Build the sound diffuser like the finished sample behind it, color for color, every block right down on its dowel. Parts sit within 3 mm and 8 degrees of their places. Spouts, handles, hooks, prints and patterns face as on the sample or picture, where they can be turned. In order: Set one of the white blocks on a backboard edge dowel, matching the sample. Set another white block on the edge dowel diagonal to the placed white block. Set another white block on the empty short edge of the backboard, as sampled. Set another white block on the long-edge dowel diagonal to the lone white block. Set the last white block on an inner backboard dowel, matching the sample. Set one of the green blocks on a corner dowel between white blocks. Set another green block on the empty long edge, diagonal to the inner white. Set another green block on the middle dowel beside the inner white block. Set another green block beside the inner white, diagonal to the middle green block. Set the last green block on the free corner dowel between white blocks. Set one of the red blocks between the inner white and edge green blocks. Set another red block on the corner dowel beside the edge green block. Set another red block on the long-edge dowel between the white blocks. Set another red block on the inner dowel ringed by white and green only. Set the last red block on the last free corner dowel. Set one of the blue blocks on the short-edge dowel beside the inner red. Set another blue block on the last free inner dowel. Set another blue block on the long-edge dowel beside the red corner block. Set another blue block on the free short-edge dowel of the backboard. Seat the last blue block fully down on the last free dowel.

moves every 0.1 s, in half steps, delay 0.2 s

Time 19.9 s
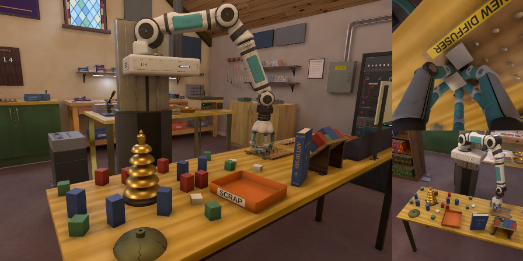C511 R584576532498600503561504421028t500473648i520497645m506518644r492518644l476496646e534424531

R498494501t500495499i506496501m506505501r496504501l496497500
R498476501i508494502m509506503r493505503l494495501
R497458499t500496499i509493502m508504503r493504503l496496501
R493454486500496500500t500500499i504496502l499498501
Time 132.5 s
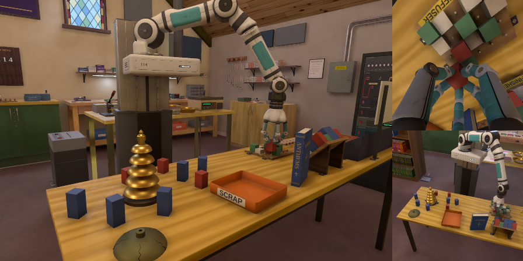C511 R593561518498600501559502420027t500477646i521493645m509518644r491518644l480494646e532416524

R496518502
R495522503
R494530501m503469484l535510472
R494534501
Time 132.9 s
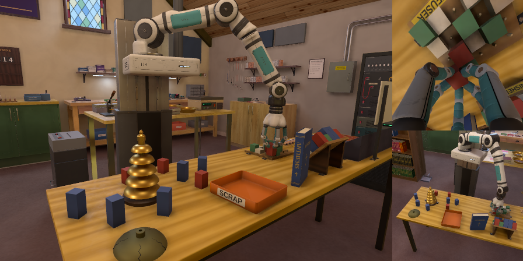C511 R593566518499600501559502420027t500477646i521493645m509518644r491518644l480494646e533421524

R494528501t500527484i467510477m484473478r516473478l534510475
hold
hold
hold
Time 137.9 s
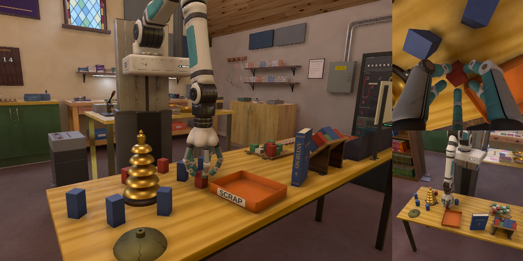C511 R509568435500600500574500432047t500469647i530490647m519526647r482525646l470490647e491409464

Rt500505500i495502500m496495500r503497500l505501500
Rt500505500i495502500m496495500r502497500l505501500
Rt500500499i495502500m499499499r502496500l505502500
Rt500506497i494502497m495493496r503495497l506502497
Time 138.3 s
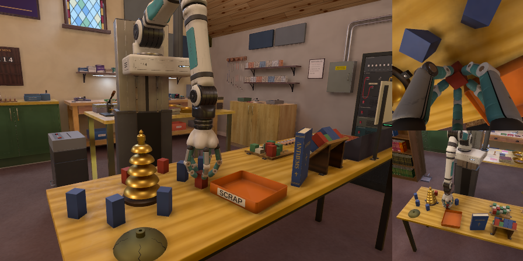C511 R509569436500600500574500432036t500475647i524492647m515521647r485522646l476492647e491410464

Rt500516492i480506488m487481487r512483489l520507488
R498496501t500525485i468510477m480471477r519474479l531510477
R501480506t500528483i466511474m480469474r519472477l535511474
R507464514m484470477r514473480
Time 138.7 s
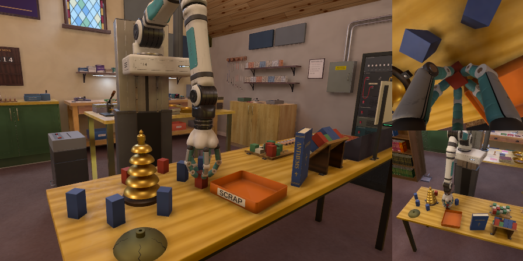C511 R509569436500600500574500432031t500476646i521493646m512519646r487520645l478493646e491410464

R522458532i467510475m488470478r510473482l534510475
R536462552r509473482
R546466569i467509475m489469478
R553470579
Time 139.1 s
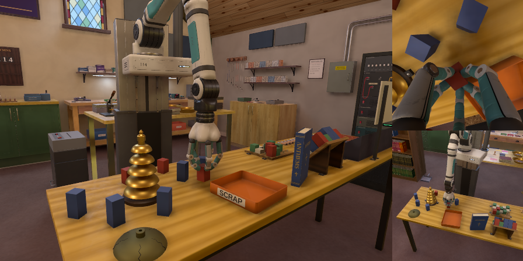C511 R512563439500600500574500432026t500477646i520494645m507518645r493518644l479494646e492405468

R555474582500500500500m490469479r508472482
R556476584
R558480583500502500500m491468478r506472482l534510474
R558482583502506499500i466510475m492468479
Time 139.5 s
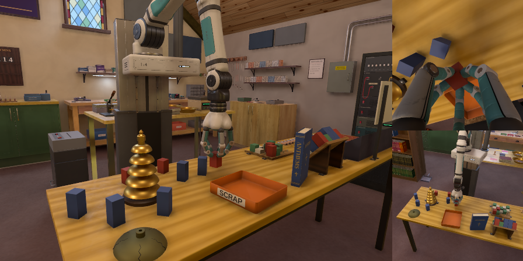C511 R523557455500600500574500432026t500477646i520494645m508518645r493518643l479494646e501398479

R558482583502506499500i466510474m493468479r505471483
R558482583500504500500
R556482584500504500500m494468479r504471483
R556484584502504499500
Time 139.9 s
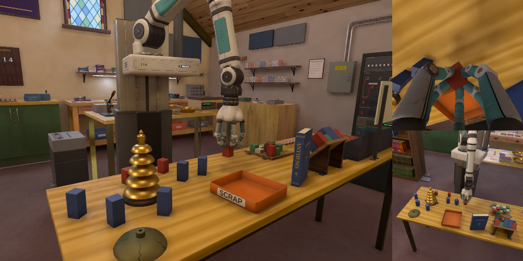C511 R537553474500600500571500430026t500477646i520494645m508518645r492518644l479493646e509394492

R558484585501506497500m495468480r503471484
R558486585501506497500m495467480r502471484l535511473
R558486583502504499500
R558488583502504499500t500528483i466511473m496467480r501471484
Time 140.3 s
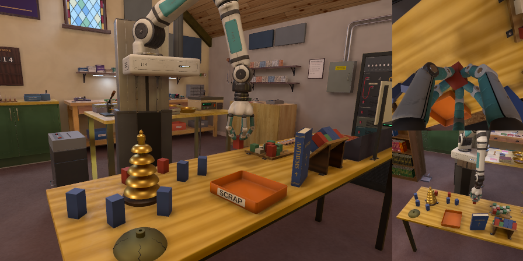C511 R550550492500600499569500427026t500477646i520494645m508518645r492518644l479493646e515392507

R558488585500504500500
R557488586500504500500m498467480r500470484
R558490583502506499500
R558492583502506499500
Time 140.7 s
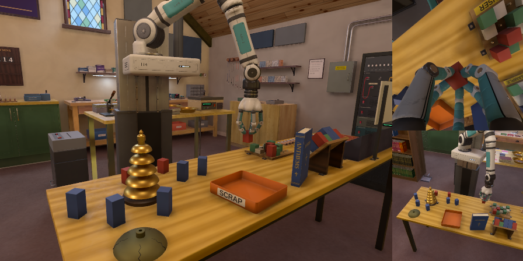C511 R564547511500600499566500425026t500477646i520494645m508518645r492518644l479493646e520393520

R558494585502504499500t500528482m499467480r498470484l535512472
R558498585500504500500i465511473m500466481
R554506581500504500500
R551514573501504497500i465511472m501466481r497470485
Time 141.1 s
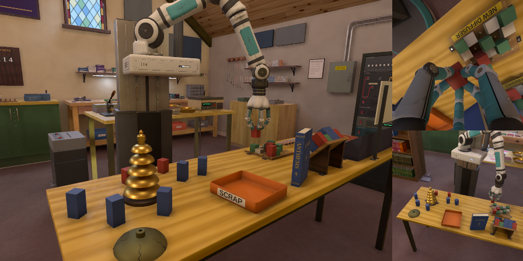C511 R577546530500600500563500423026t500476646i520494645m509518645r492518644l479493646e524396531

R539524559501504497500
R527532543
R516532524502502499500
R505524511
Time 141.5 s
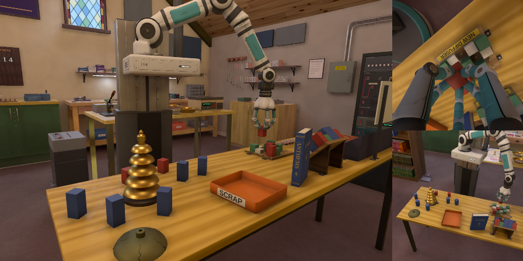C511 R589550545500600500561500421026t500476646i520494645m509517645r491518644l479493646e528405541

R499512503
hold
hold
Rm501467482r496470485l536511471
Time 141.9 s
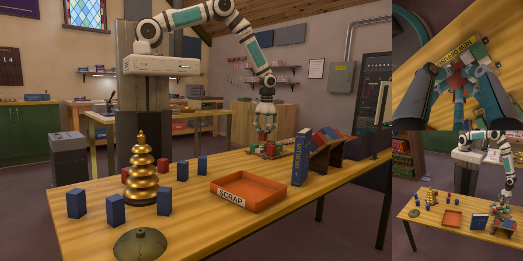C511 R591555549500600500560500420026t500476646i520494645m509517645r491518644l479493646e530411543

hold
R499498498
hold
hold
hold
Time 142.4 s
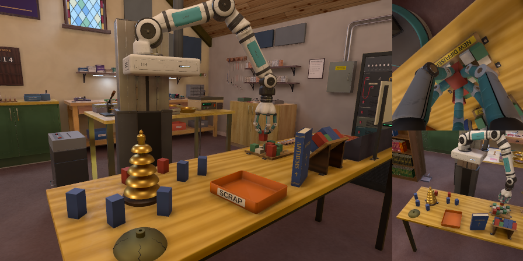C511 R591555549500600500560500420026t500476646i520494645m509517645r491518644l479493646e530411542

R498502501501502502500
R500508500504502503500
R500512500503502501500
R498512501
R498514501i464510472r496471486
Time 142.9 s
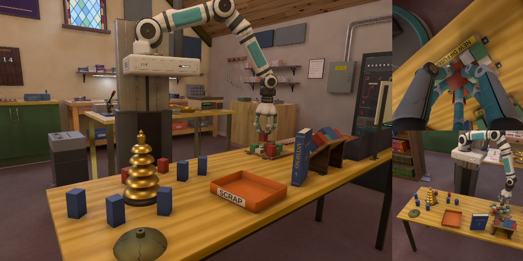C511 R591556549499600501559502420026t500476646i520494645m509517645r491518644l479493646e531412542

R499518498
R499520498
R497518499
R497510499
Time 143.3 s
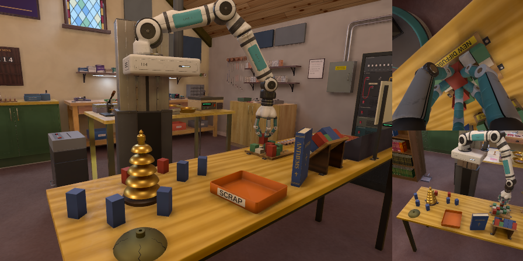C511 R592560549499600502559502419026t500476646i520493645m509517645r491518644l479493646e532415542

Rt500529481m501468483l537510471
hold
hold
R498500501
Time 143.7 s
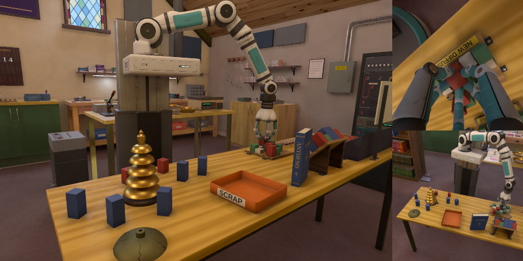C511 R592563548499600502559502419026t500476646i520494645m509517645r491518644l479493646e532417542

R498502501
R498508501
R498514501
R496518500
R496522500i464509471m502468483r496472487l535510472
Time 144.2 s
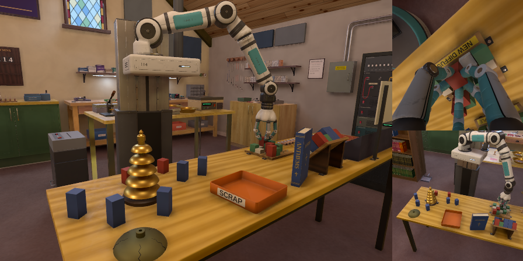C511 R592564549499600502559502419026t500476646i520494645m509517645r491518644l479493646e533418542

R496530500
R496532500
R494526501t500527484i467511476m483471476r515474479l533511476
R494526501
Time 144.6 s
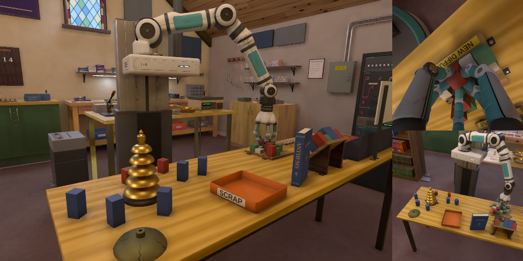C511 R592567549499600502559502419026t500476646i520493645m509517645r491518644l479493645e533421542

hold
hold
R495518498t500520489i475508484m488477484r511479486l527508484
R496512500t500507497i491503496m496491496r504492496l510503496
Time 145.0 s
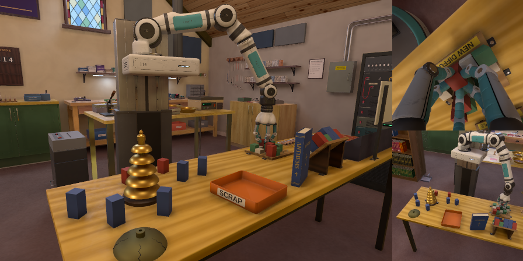C511 R592567549499600502559502419025t500477646i520494645m506518644r493518643l478494645e534422542

R497506499t500499500i500500501m501500500r499500500l501500500
R497502499i500499500m501500500l500499500
R496500500i500499500m501501500r499501500
R496496500t500500499i500499499m501501500l500500499
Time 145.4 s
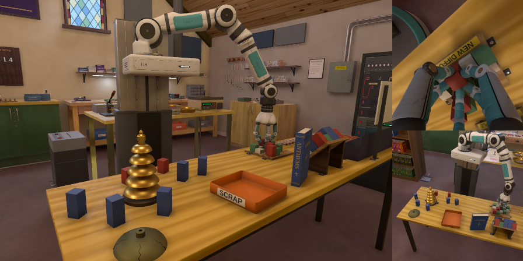C511 R592567549499600502559502419028t500475646i521494646m506519644r492519644l477494646e533422542

Rt500498499i502499499m502502500r498502500l499499499
R498490501t500497499i503499499m503502500r498502500l498499499
R498472501i503499499m503502500r498502500
R495456498t500500501i502499500m501501500r499501500
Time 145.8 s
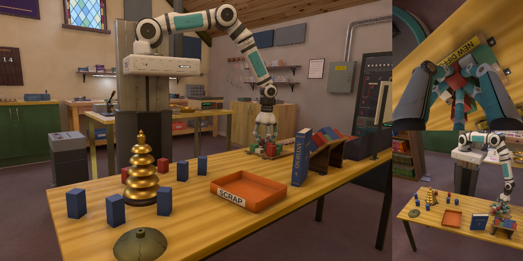C511 R592567549499600502559502419032t500473646i523494645m508521644r491521644l475493646e533421542

R479454488500498500500t500500501i502499501m504502501r497501501l499499501
R461458474500496500500t500498501i504498502m506504502r494503502l497498501
R440468458498494501500t500497500i505498501m507503501r493503502l496498501
R423478446498492501500t500497500i504498501m506503501
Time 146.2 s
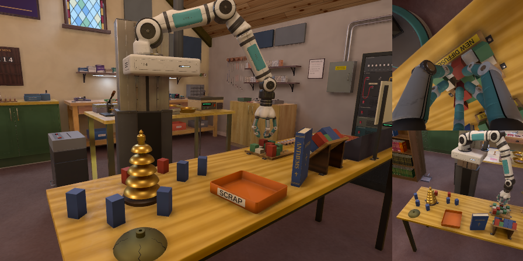C511 R589559547499600502560502420036t500472646i525493645m511522645r489522644l474492646e531414541

R414486441500492500500r497502501
R412488440500492500500m502501501r498501501
R409492439500492500500
R409494439500492500500
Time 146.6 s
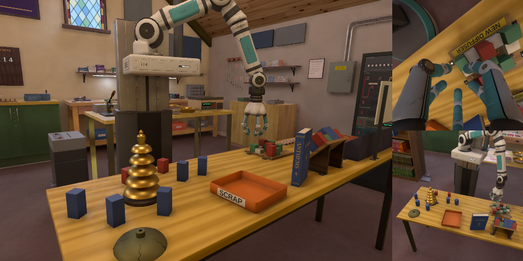C511 R572554535499600501564502423046t500469646i529491646m518526646r483525646l470491646e527402535

R409496439498492501500
R409496439498492501500
R409498439498490501500
R409498439500490500500
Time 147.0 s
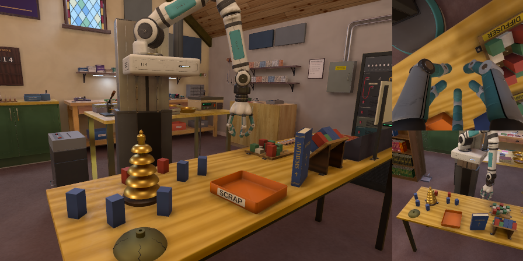C511 R552553522499600501569501428047t500468646i530490646m518526647r482525647l470491646e522394526

R409500439500492500500
R409500439498492501500
R409500439498492501500
R409502439500492500500
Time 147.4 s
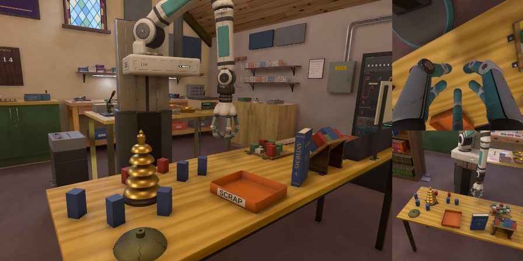C511 R532553508499600501574501432047t500468646i530490646m518526647r482525647l470491646e517390514

R409504439500492500500
R409502439500492500500
R412502440500492500500
R412504440498492501500
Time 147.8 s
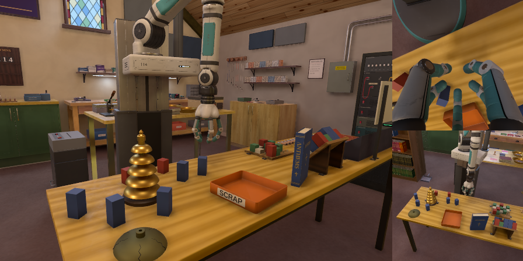C511 R512554495500600501578501437047t500468646i530490646m518526647r482525647l470491646e510390499

R411506439498492501500
R411508439498490501500
R412512442497492499500
R419516446499492498500
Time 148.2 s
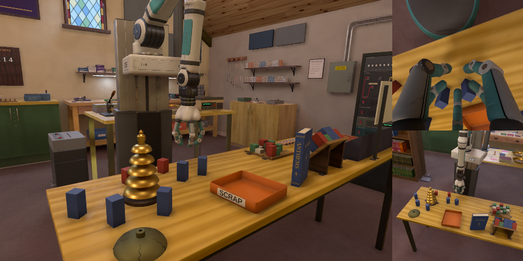C511 R493555481500600501582501442047t500468646i530490646m518526647r482525647l470491646e496391481

R431520453500492500500
R446522462
R465522477498496501500
R481520487
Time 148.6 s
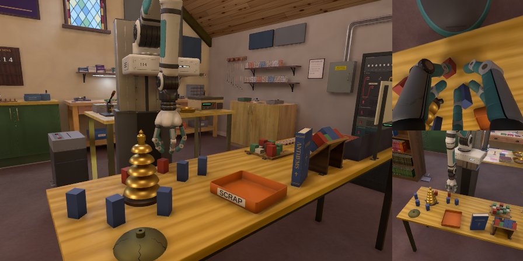C511 R476559470501600501585500447047t500468646i530490646m518526647r482525647l470491646e479394466

R492512497
hold
R500500500
hold
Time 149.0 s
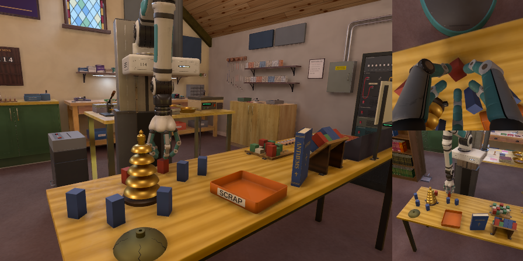C511 R472563468500600500586500449047t500468646i530490646m518526647r482525647l470491646e474399462

R498500501
R498510501
R498522501
R500524500
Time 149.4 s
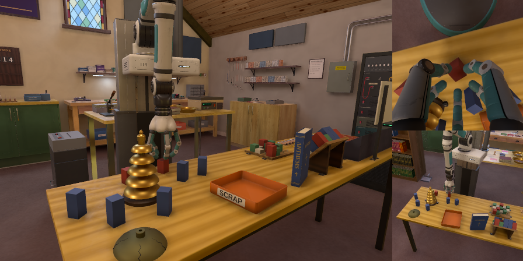C511 R472564468500600500586500448047t500468646i530490646m518526647r482525647l470491646e474399461

R498520501t500501500i499500500m499498500r501499500l501500500
R498512501t500504500i496501500m497495500r503496500l504501500
R499506503
Rt500504500i496502500m497495500r503496500l504501500
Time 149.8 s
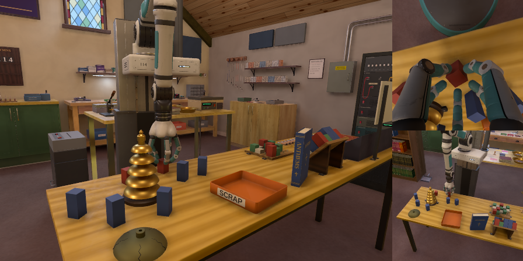C511 R472569467500600500586500448046t500469646i529490646m518525647r482525647l470491646e475404459

Rt500504500i496502500m497495500r503496500l504501500
Rt500504500i496502500m497495500r503496500l504501500
Rt500504500i495501500m497495500r503496500l504501500
Rt500499500i495501500m500499499r500499500l504501500
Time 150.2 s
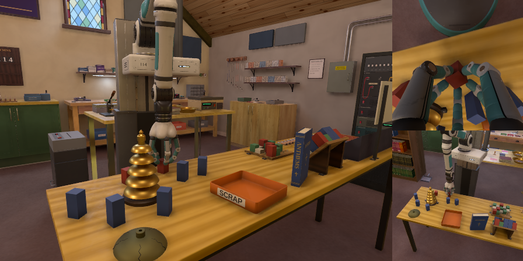C511 R473569468500600500586500448035t500474646i525492647m514520647r485520647l475492646e475405459

Rt500501500i499500500m498498499r501498500l501500500
Rt500512495i486504493m490486492r509487492l514504493
Rt500522489i474509483m482475482r517476482l526509483
R496500502t500528483i465511474m479469473r521470473l535511474
R496500502t500528482m483470475r517472476
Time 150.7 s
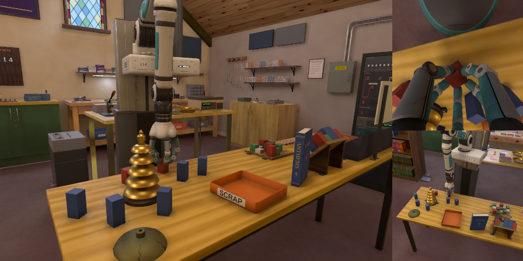C511 R473569468500600500586500448031t500474647i522493647m512518647r487519647l477493647e475405459

Ri467510475m487471477r512472479
Rt500527483r511472480
Rm488470478
hold
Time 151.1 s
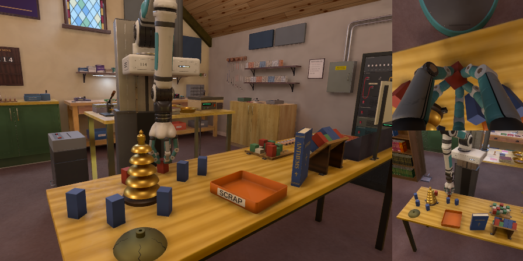C511 R472569468500600500586500448025t500475646i520494646m507517645r493517644l479494645e475405459

R502490504i467509475m490469477r510471479
R508470507500502500500m490469478r509471480
R526460517
R549460532500504500500m491469478r508470481
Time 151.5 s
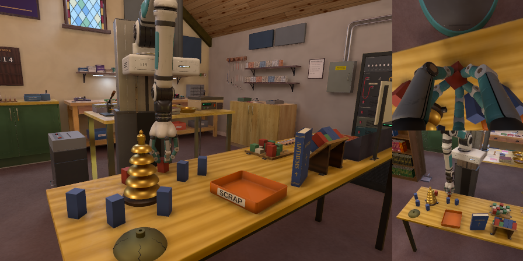C511 R473568468500600500586500448025t500475646i520494646m507517645r493517644l479494645e476405459

R570464544500506500500
R582470551500508500500m492468479r507470481l534510475
R589476557500508500500
R590478559500508500500i466510474m493468479r505470481
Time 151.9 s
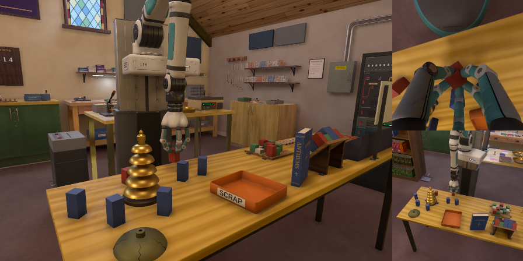C511 R485559475500600500584500445025t500475646i520494646m507516645r493516644l479493645e486396469

R589480557502508499500
R591482556501508497500t500528482m494468479r504470481l534511474
R591484556499508498500
R591484556500508500500m496468480r503470482
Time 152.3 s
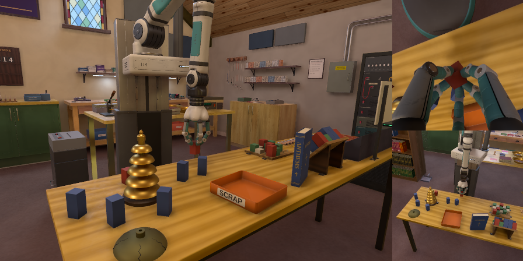C511 R506555488499600500580501440024t500475646i520494646m507516645r493516644l479493646e503391487

R591484556500508500500
R591484556500508500500
R594486557500508500500i466511473m497468480r502470482l534512473
R592486558499508498500
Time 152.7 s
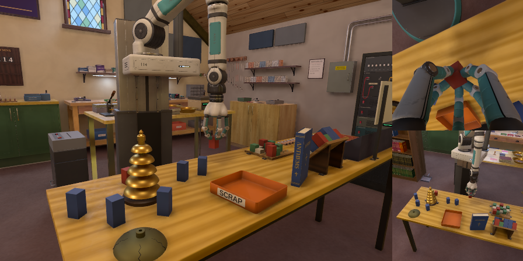C511 R526552501499600500576500435024t500475646i520494646m508516645r492516644l479493645e512389504

R592488558501508497500m498468480r501470483
R592488558502508499500
R589488557502508499500t500529482m499467481r500469483
R589490557502508499500
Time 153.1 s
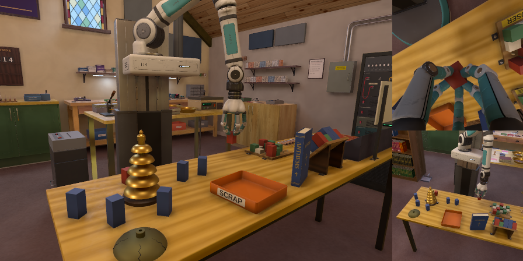C511 R548550513500600500572500431025t500475646i520494646m508516645r492516645l479493645e517389518

R592490558502508499500i466511472m500467481r499469483
R592490558499508498500
R592490558499508498500m501467481r498469484l535512473
R590494559502508499500
